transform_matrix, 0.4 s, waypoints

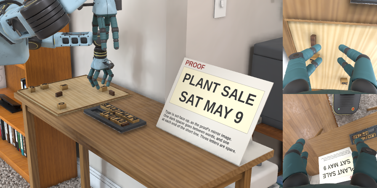R 343 -279 425, 0 0 -100, 0 100 0, 112, tips 19 -66 131, 19 66 131, -19 66 131, -19 -66 131. L 457 350 70, -1 6 -100, -91 -41 -1, 39, tips 19 28 131, 19 -28 131, -19 -28 131, -19 27 131. Base. Camera 47 -1586 736, 28 90 -34, 95 -30 0
right matrix: -1.000 0.001 -0.002 0.343 0.001 1.000 0.000 -0.279 0.002 0.000 -1.000 0.425; gripper: 0.112; thumb: 0.019 -0.066 0.131; index: 0.019 0.066 0.131; middle: -0.019 0.066 0.131; ring: -0.019 -0.066 0.131
left matrix: 0.414 -0.910 -0.015 0.457 -0.908 -0.414 0.060 0.350 -0.060 -0.011 -0.998 0.070; gripper: 0.039; thumb: 0.019 0.028 0.131; index: 0.019 -0.028 0.131; middle: -0.019 -0.028 0.131; ring: -0.019 0.027 0.131
base: 0.000 0.000 0.000

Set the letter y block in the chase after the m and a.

right matrix: -1.000 0.001 -0.002 0.343 0.001 1.000 -0.001 -0.279 0.002 -0.001 -1.000 0.425
left matrix: 0.469 -0.882 -0.034 0.474 -0.880 -0.471 0.060 0.439 -0.069 0.002 -0.998 0.056; gripper: 0.040; index: 0.019 -0.027 0.131; middle: -0.019 -0.027 0.131; ring: -0.019 0.027 0.130
